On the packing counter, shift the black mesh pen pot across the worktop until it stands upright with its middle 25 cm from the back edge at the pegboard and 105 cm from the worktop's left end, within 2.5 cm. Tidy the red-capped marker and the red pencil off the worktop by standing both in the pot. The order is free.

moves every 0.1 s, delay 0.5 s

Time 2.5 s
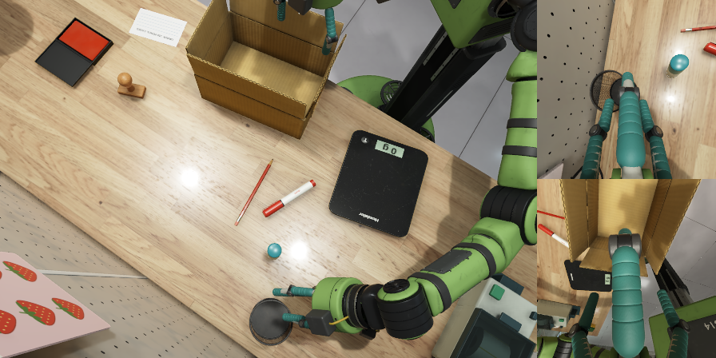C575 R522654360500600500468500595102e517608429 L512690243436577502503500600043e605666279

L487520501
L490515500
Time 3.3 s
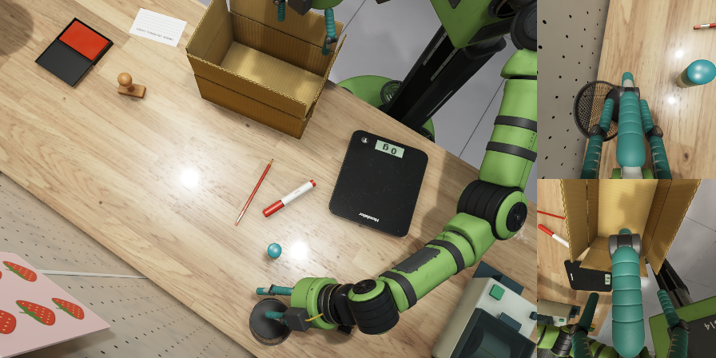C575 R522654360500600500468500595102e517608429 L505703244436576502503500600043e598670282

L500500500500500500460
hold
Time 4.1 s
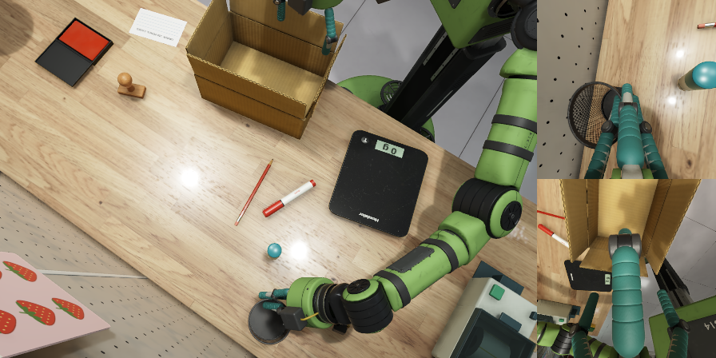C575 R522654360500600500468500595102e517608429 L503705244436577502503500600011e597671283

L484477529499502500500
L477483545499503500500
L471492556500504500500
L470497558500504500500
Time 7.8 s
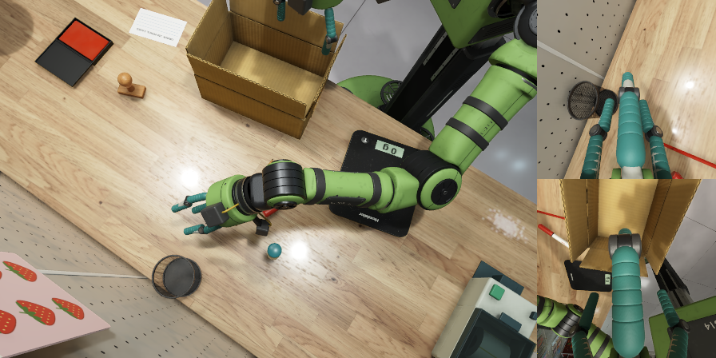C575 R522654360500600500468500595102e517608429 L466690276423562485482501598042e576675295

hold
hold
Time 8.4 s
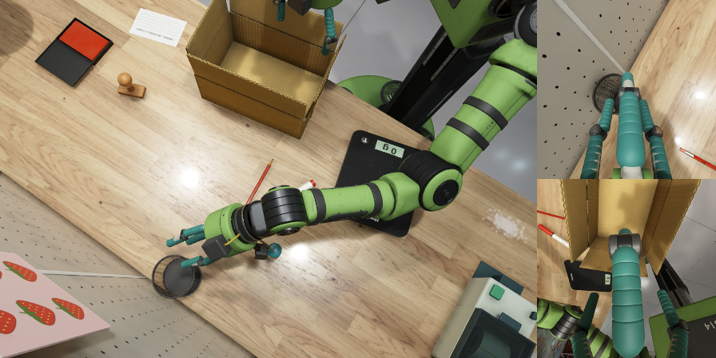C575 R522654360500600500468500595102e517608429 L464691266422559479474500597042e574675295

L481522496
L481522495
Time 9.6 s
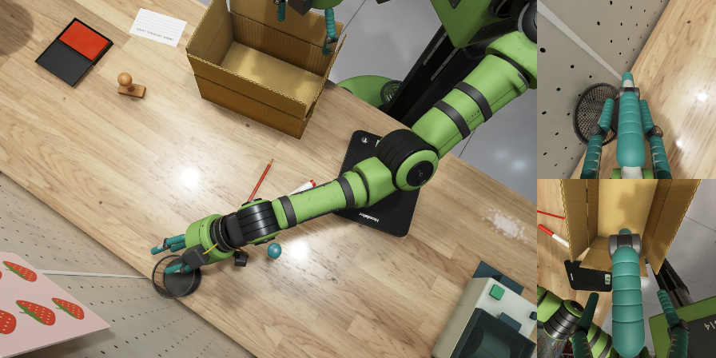C575 R522654360500600500468500595102e517608429 L454703264422559479474500597042e562670304

hold
hold
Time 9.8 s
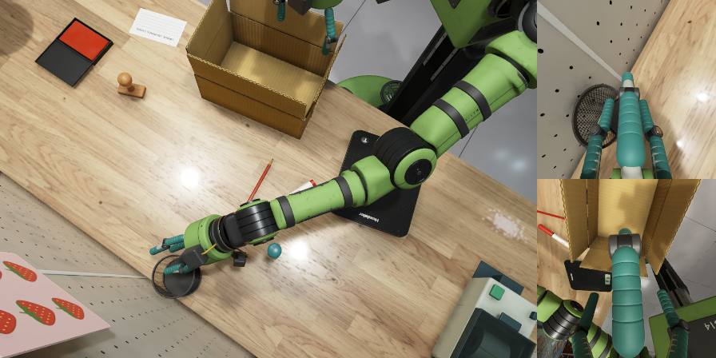C575 R522654360500600500468500595102e517608429 L453703264422559479474500597042e562669304

hold
hold
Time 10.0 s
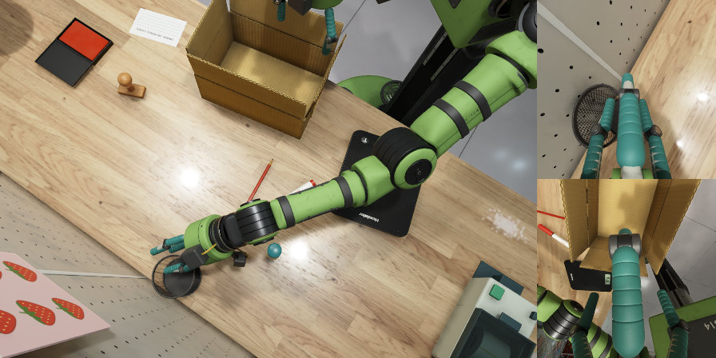C575 R522654360500600500468500595102e517608429 L453704264422559479474500597032e562669304

hold
L501490504499501500500
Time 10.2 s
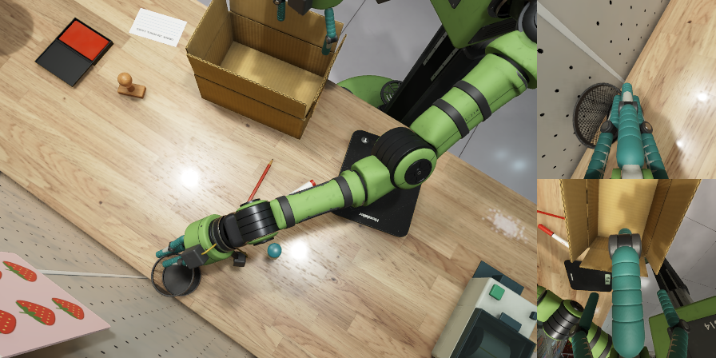C575 R522654360500600500468500595102e517608429 L453704264422559479474500597013e562669304

L502482512499503500500
L504480529500508500500
L507487545500513500500
L509494556500516500500e520519492
L510500561500517500500e519519495
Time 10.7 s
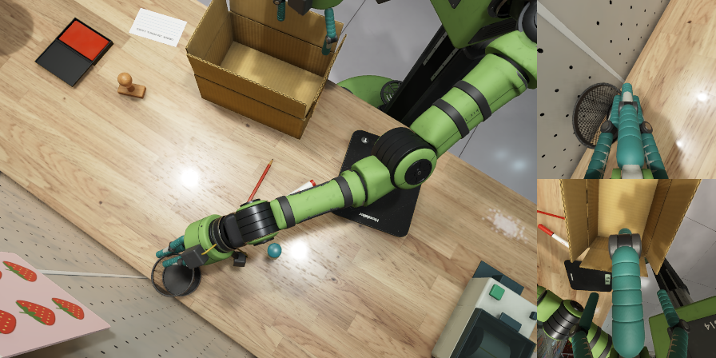C575 R522654360500600500468500595102e517608429 L453704264422559479474500597012e562669304

L510502562500517500500e515516497
L510501563500517500500
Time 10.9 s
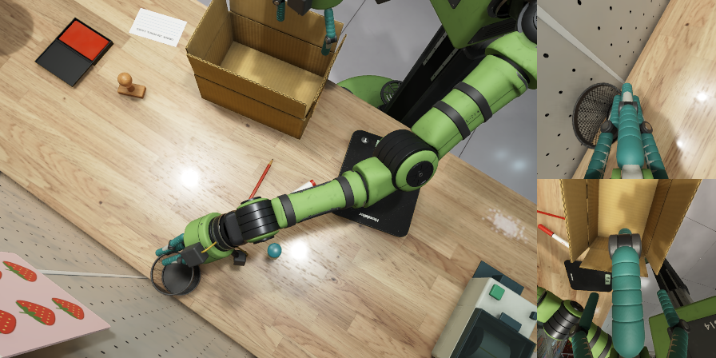C575 R522654360500600500468500595102e517608429 L454700266421559480476500597012e565671302

L510497562500517500500
L510496562501517500500
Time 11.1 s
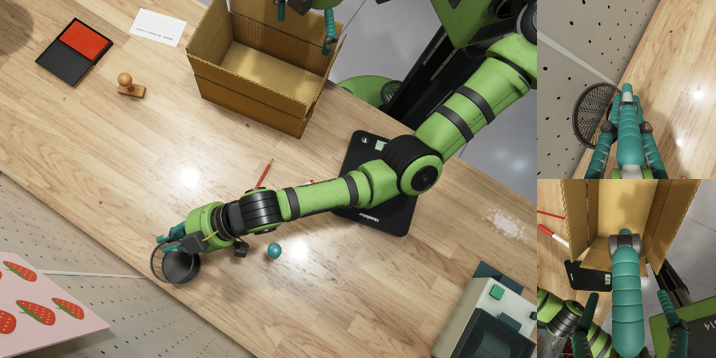C575 R522654360500600500468500595102e517608429 L455698273421559485482500598012e566673302

L509495558500516500500
L508497552500514500500
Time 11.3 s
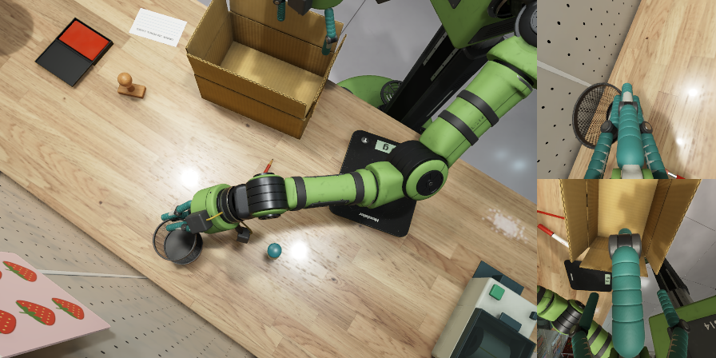C575 R522654360500600500468500595102e517608429 L457698283419559493492501600012e570677300

L506500539500511500500
L504504526500508500500
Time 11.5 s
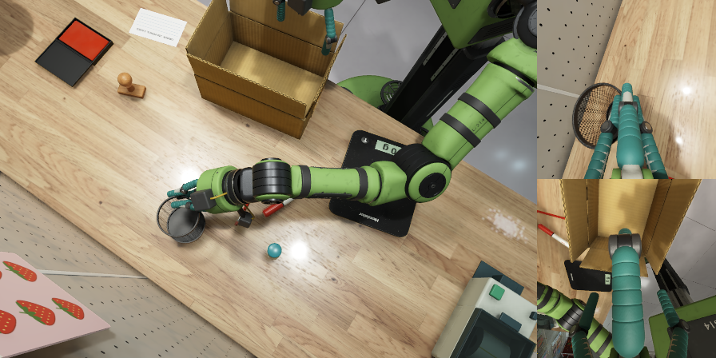C575 R522654360500600500468500595102e517608429 L458698295419559502503501600012e573680300

L502503513
hold
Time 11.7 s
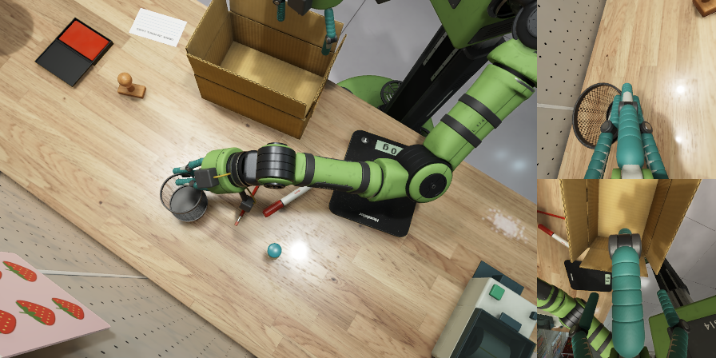C575 R522654360500600500468500595102e517608429 L460697306420559510513500599012e574681301

hold
hold
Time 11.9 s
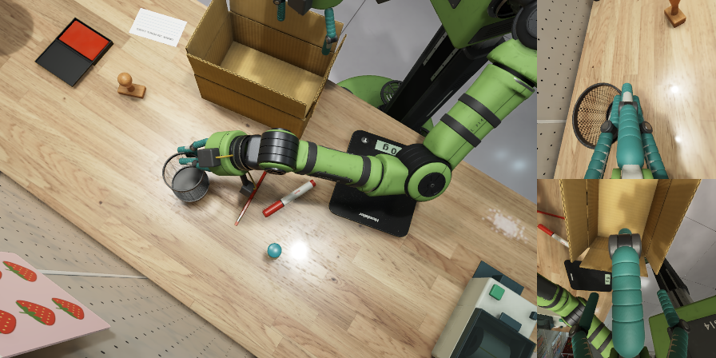C575 R522654360500600500468500595102e517608429 L462696316421559518522501598012e574683302

L500507501
L500514502
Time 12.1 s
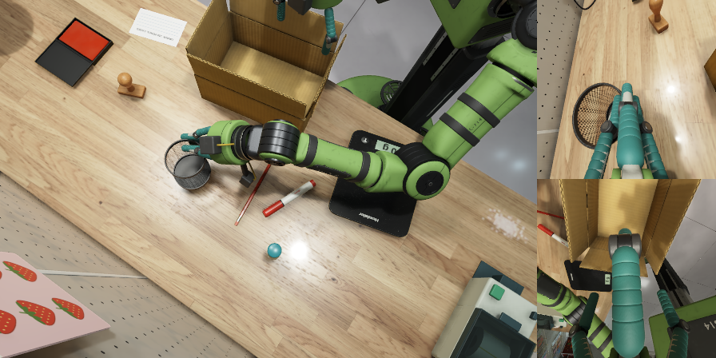C575 R522654360500600500468500595102e517608429 L463697322422559522528500596012e574683302

L500517502
L500514502500500500530
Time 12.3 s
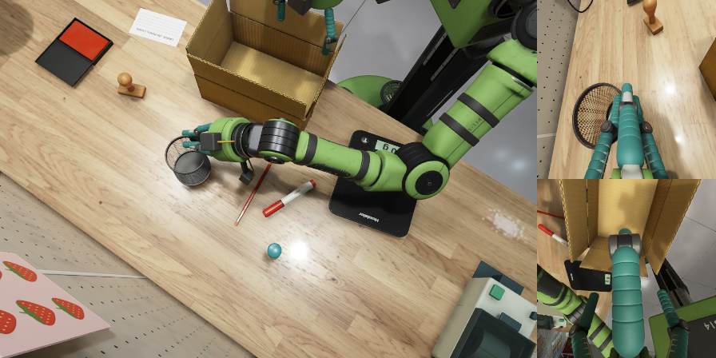C575 R522654360500600500468500595102e517608429 L463698323423559523529500596012e574684303

hold
hold
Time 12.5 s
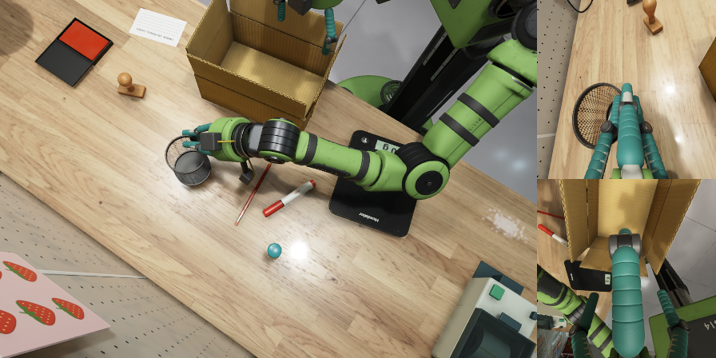C575 R522654360500600500468500595102e517608429 L463698323423559523529500596012e574684303

L500501500
hold
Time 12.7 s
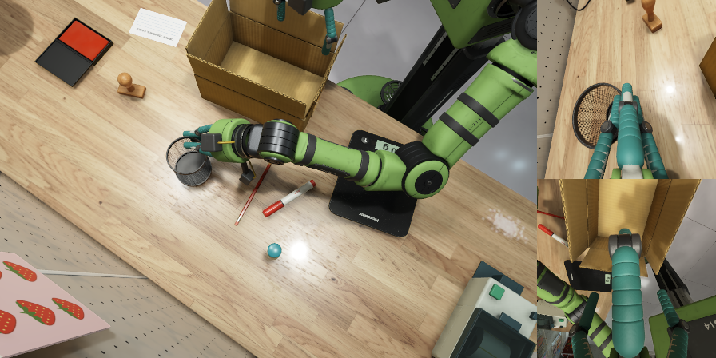C575 R522654360500600500468500595102e517608429 L463701323423559523529500596012e574685303

hold
hold
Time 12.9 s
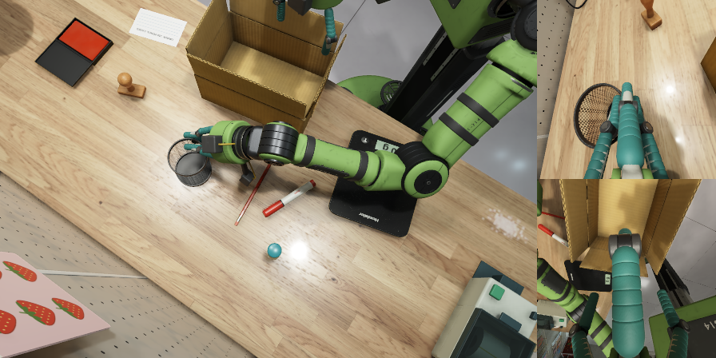C575 R522654360500600500468500595102e517608429 L463703324423559523529500596021e575686304

L508490497
L517478495
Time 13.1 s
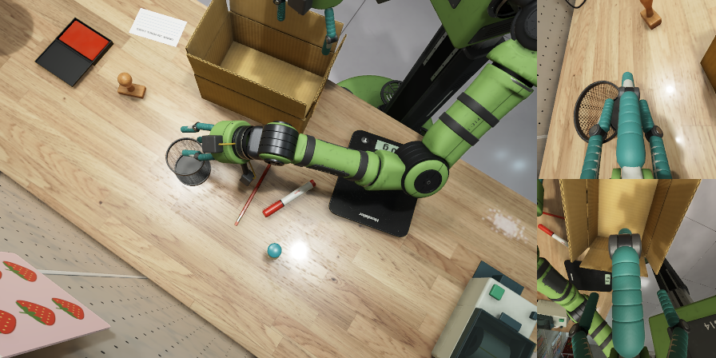C575 R522654360500600500468500595102e517608429 L463703324423559523529500596043e575686304

L525464489500498497500
L531457486500497493500
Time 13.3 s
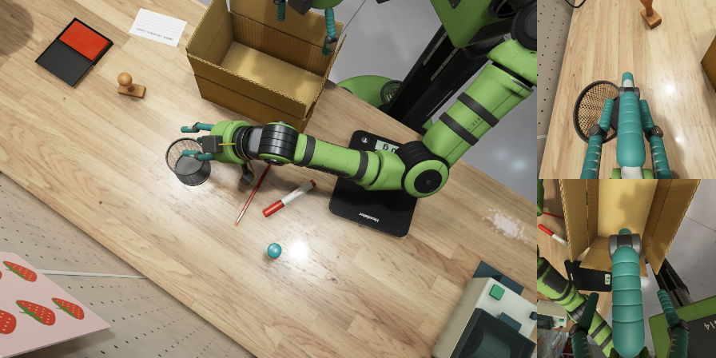C575 R522654360500600500468500595102e517608429 L463704324423559523529500596042e575686304

L538463482499495487500
L545478481499493482500
L553499482500492480500
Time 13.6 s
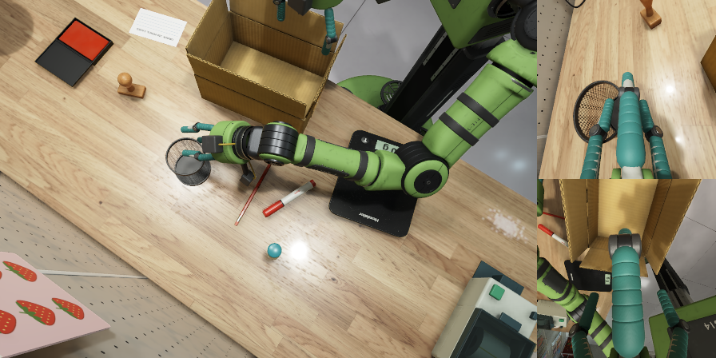C575 R522654360500600500468500595102e517608429 L464702323423559523529501596042e576685302

L558513483501491480500
L561524484502492480500
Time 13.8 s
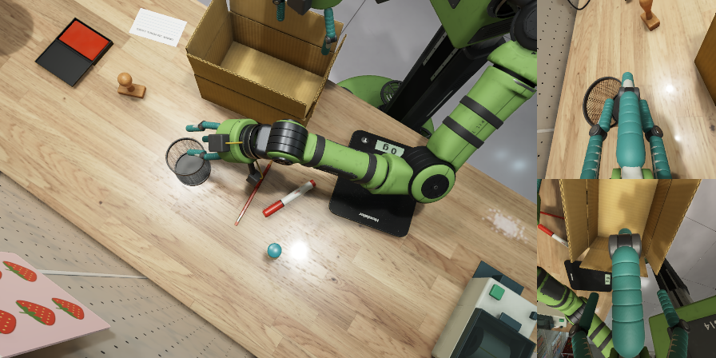C575 R522654360500600500468500595102e517608429 L468697322423560523528500596043e578685300

L561527485502492480500
L562528485501492480500
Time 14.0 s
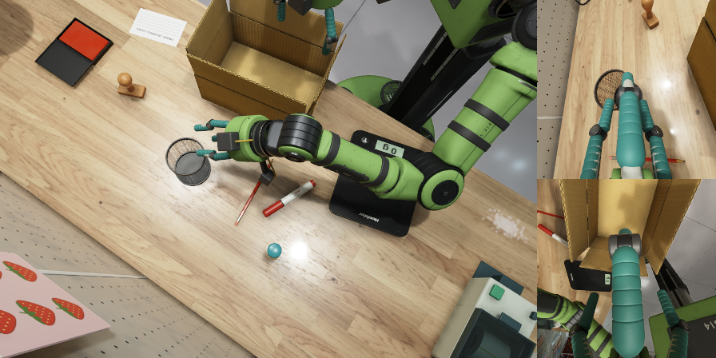C575 R522654360500600500468500595102e517608429 L474689319426565520526499597042e579681296

L562526486501492480500
L559524486501492480500
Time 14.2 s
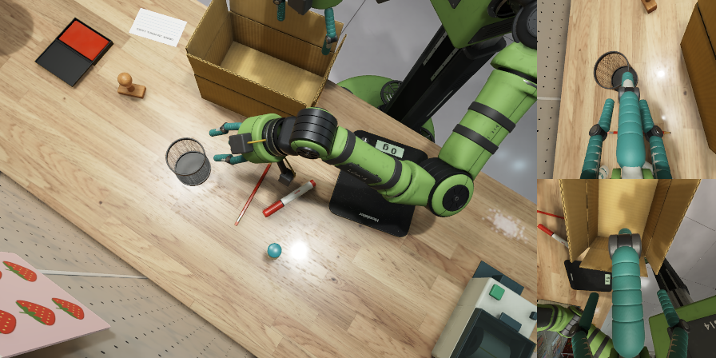C575 R522654360500600500468500595102e517608429 L483687316434573516520496598042e582678292

L553522487501492481500
L540521490501494485500
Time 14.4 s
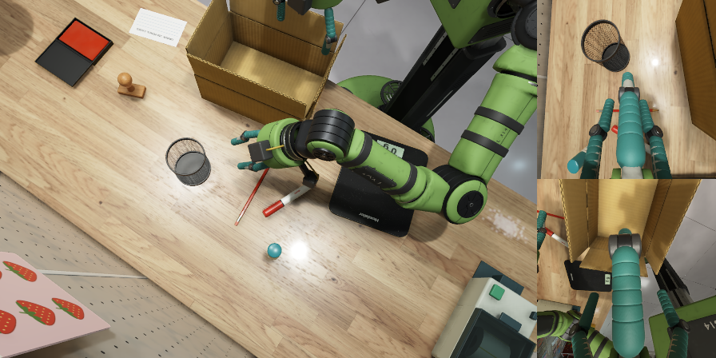C575 R522654360500600500468500595102e517608429 L495691313442581514514493599043e588677289

L525519493500496490500
L512512497
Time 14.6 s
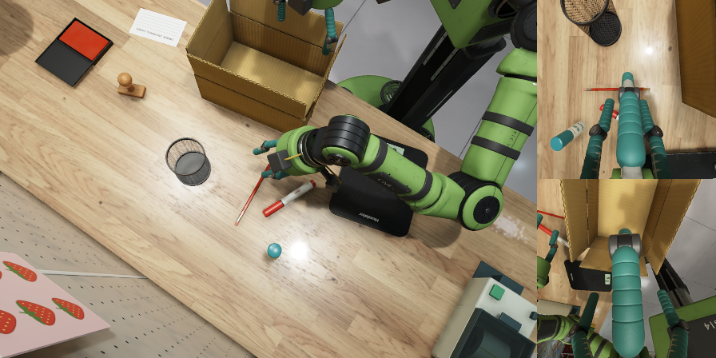C575 R522654360500600500468500595102e517608429 L506696310452587512508491599042e594677286

hold
L501501500500500499500
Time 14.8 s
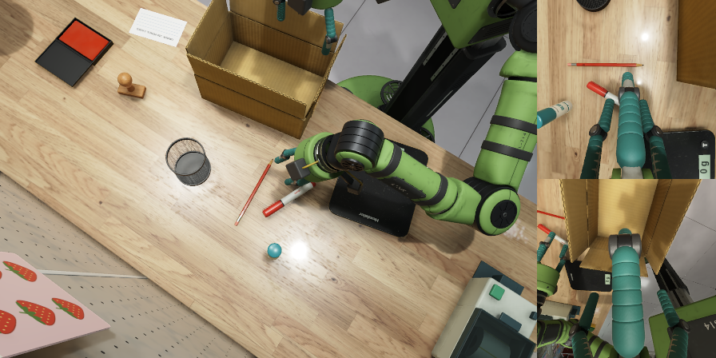C575 R522654360500600500468500595102e517608429 L517701307462592510502490599042e600676284

hold
hold
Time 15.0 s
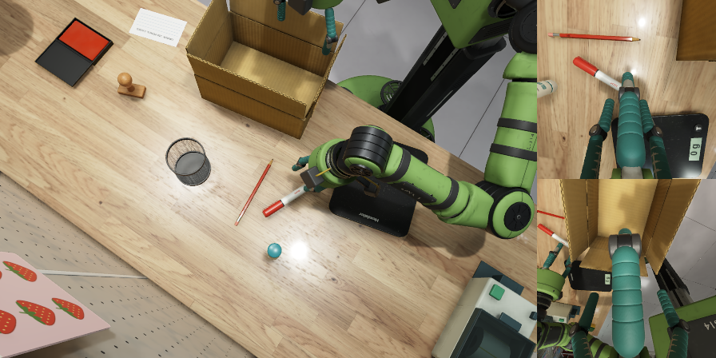C575 R522654360500600500468500595102e517608429 L525705305471595509496490599042e604675283

L499510500
L498520500500501500500
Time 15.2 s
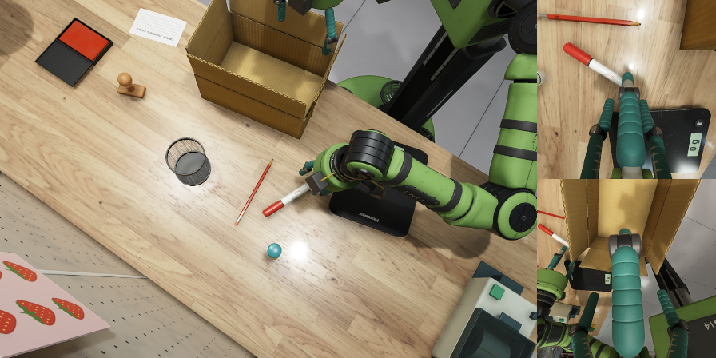C575 R522654360500600500468500595102e517608429 L528707305475596508494490599042e606675282

L499527500
L499525499
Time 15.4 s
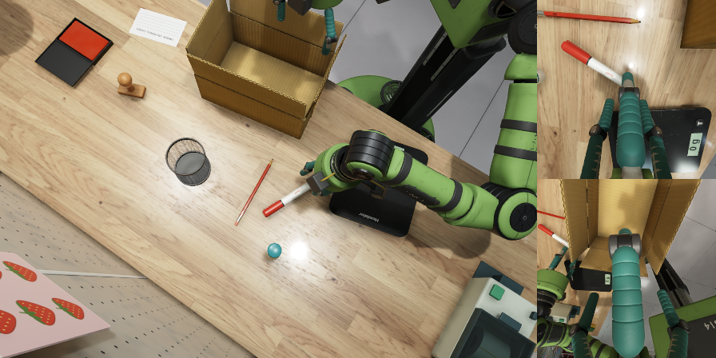C575 R522654360500600500468500595102e517608429 L528708305475597508494490599042e606675282

L500520500
L499514500
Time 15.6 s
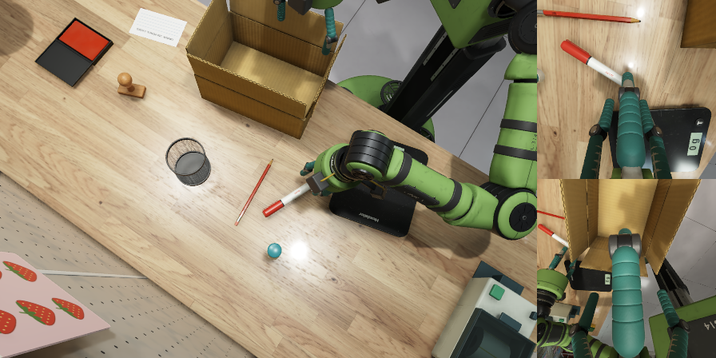C575 R522654360500600500468500595102e517608429 L528708305476597508494490599042e606675282

L500508500
hold
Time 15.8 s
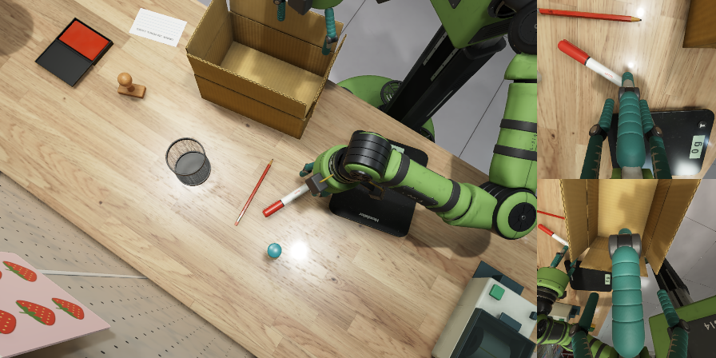C575 R522654360500600500468500595102e517608429 L528711305476597508495490599042e607676283

L500501500
L500500500500500500473
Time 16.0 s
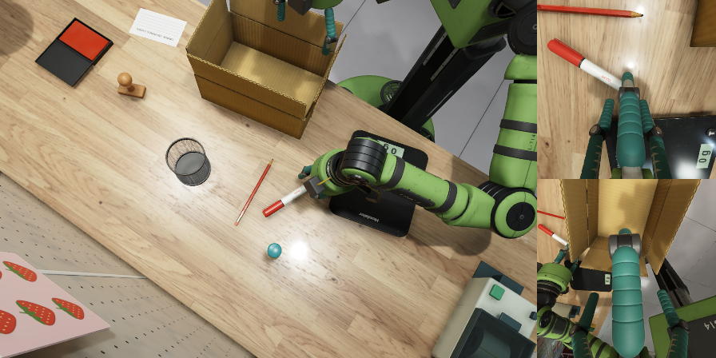C575 R522654360500600500468500595102e517608429 L528716304476597509495490599043e608677283

hold
L500500500
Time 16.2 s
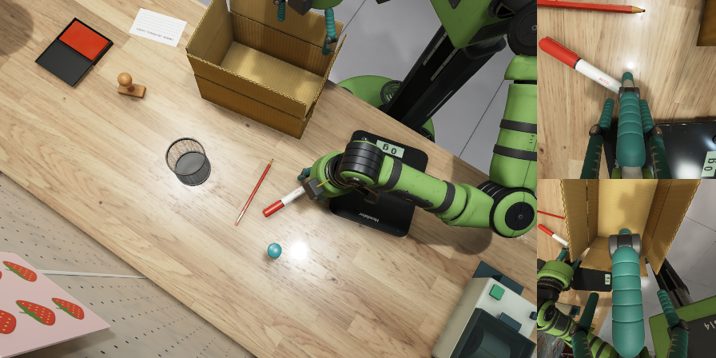C575 R522654360500600500468500595102e517608429 L528719305476597509495490599043e608678284

hold
hold
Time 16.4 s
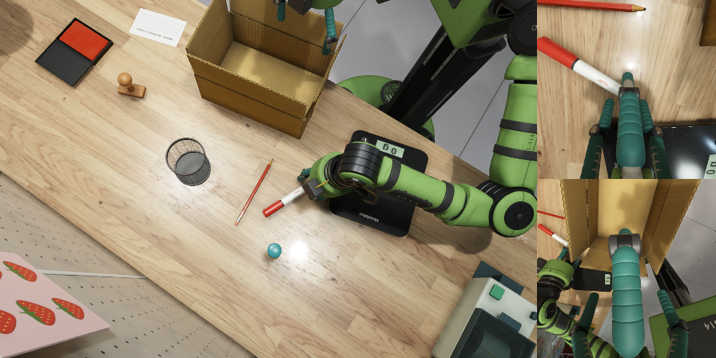C575 R522654360500600500468500595102e517608429 L528720304476597509495490599042e608679284

hold
L497490501503498500494
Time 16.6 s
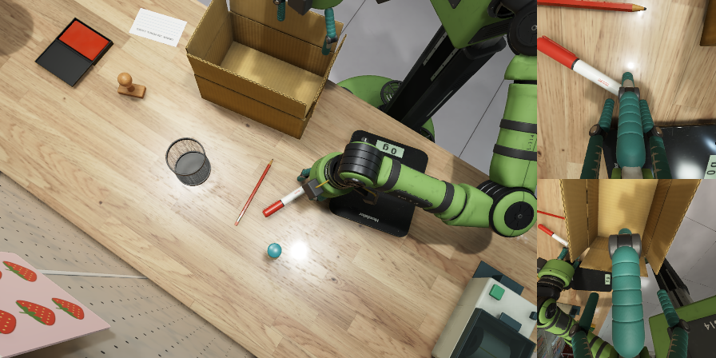C575 R522654360500600500468500595102e517608429 L528720304476597509495490599041e608679284

L493480502506495499500
L486473503511491499500
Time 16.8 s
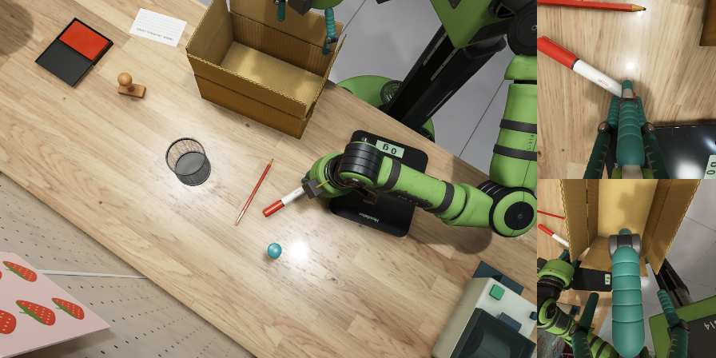C575 R522654360500600500468500595102e517608429 L528720305476597509495490599020e608679284

L481473504514489498500
L478474505517487498500
L477475506517487498500
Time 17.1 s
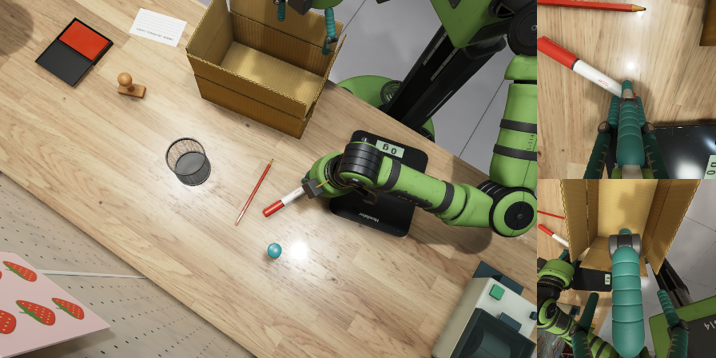C575 R522654360500600500468500595102e517608429 L528720304476597509495490599020e608679284

L478476506517486498500
L477477506517486497500
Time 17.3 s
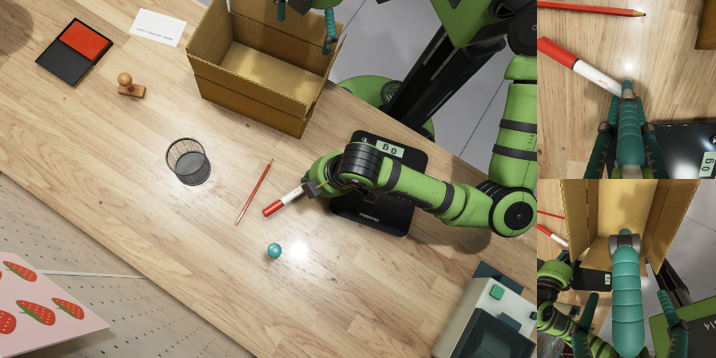C575 R522654360500600500468500595102e517608429 L527716305476596511493487599020e607678284

L477477505517486497500
L476477505517486497500
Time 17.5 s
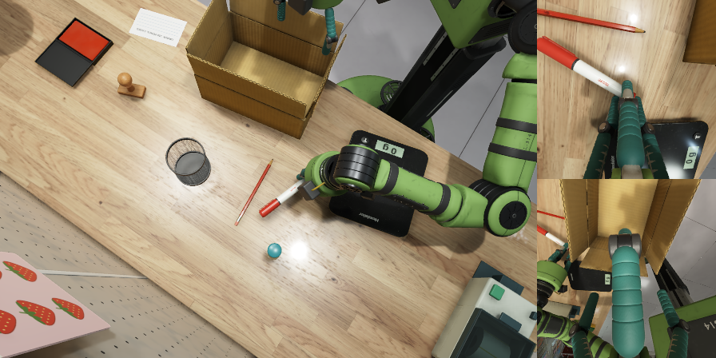C575 R522654360500600500468500595102e517608429 L523710306476595520484476596020e601678285

L475476505517486497500
L475475505517486497500
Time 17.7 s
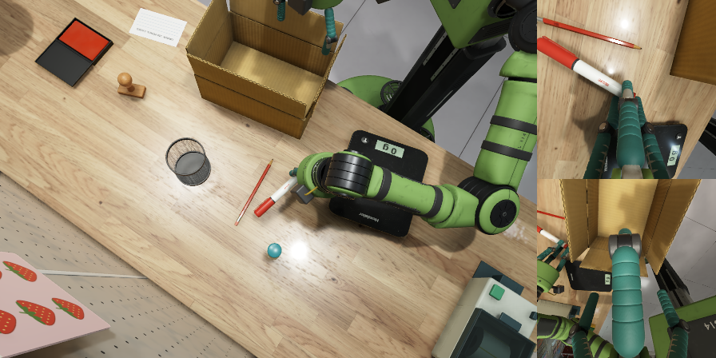C575 R522654360500600500468500595102e517608429 L519707306475593526477468592020e599678285

L474474506517487497500
L474473506517487498500
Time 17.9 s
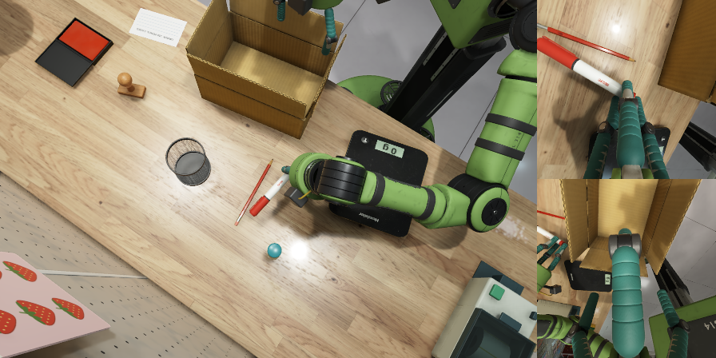C575 R522654360500600500468500595102e517608429 L515702308474590534468459585020e594678287

L474472505517486498500
L474472505517486498500
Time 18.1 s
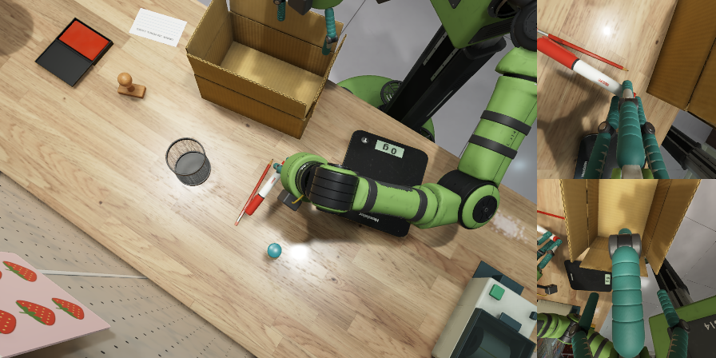C575 R522654360500600500468500595102e517608429 L511698309473587542460451577020e590677288

L473473505517486498500
L472473505517486498500
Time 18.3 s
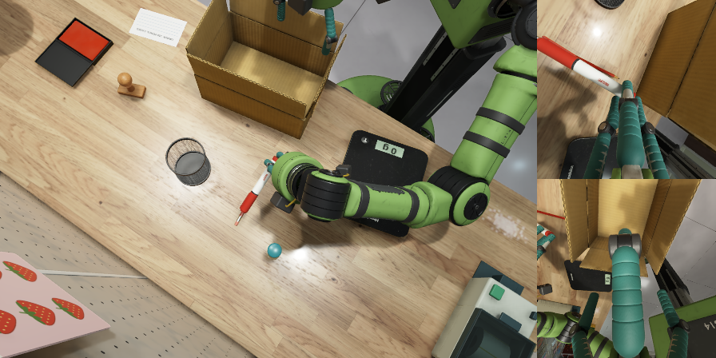C575 R522654360500600500468500595102e517608429 L506693309471582549452443567020e586676289

L472474505518486497500
L472475506518486497500
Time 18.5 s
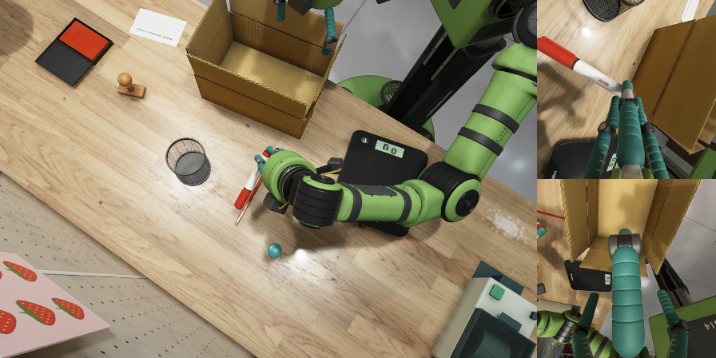C575 R522654360500600500468500595102e517608429 L500687311467576556445436554020e580674292

L472477506517486498500
L472479506517486498500
